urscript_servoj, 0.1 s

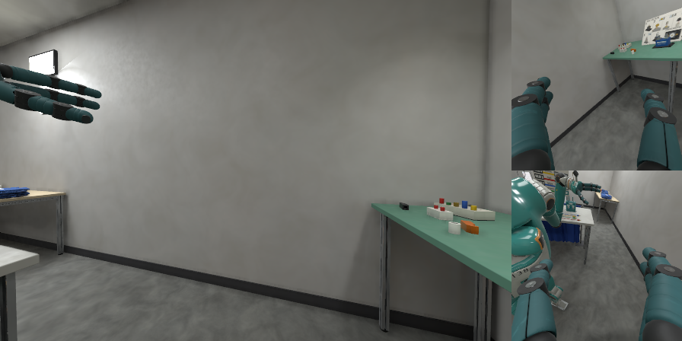R joints 65 45 -14 98 127 -84 36, 401 -55 364, -28 91 -32, 91 36 22, 126, tips 0 -75 146, 12 74 147, -12 74 147. L joints -15 34 103 143 -70 83 -119, 183 465 357, 99 -7 -14, -12 -89 -43, 126, tips 0 75 145, 12 -74 147, -12 -74 147. Torso joints 480. Base. Head 44 1. Camera 172 63 256, 72 70 -2, 70 -72 0
servoj([1.1281, 0.7861, -0.2372, 1.7093, 2.2143, -1.4617, 0.6320]) # right
rq_move(0) # right
set_thumb([0.000, -0.075, 0.146]) # right
set_index([0.012, 0.074, 0.147]) # right
set_middle([-0.012, 0.074, 0.147]) # right
servoj([-0.2531, 0.5867, 1.8032, 2.5038, -1.2286, 1.4540, -2.0788]) # left
rq_move(0) # left
set_thumb([0.000, 0.075, 0.145]) # left
set_index([0.012, -0.074, 0.147]) # left
set_middle([-0.012, -0.074, 0.147]) # left
set_torso([0.480])
set_base([0.000, 0.000, 0.0000])
set_head([0.7687, 0.0205])

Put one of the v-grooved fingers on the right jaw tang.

servoj([1.1299, 0.7850, -0.2385, 1.7065, 2.2141, -1.4629, 0.6310]) # right
servoj([-0.2523, 0.5868, 1.8011, 2.5030, -1.2301, 1.4536, -2.0796]) # left
set_base([0.018, 0.023, -0.0492])
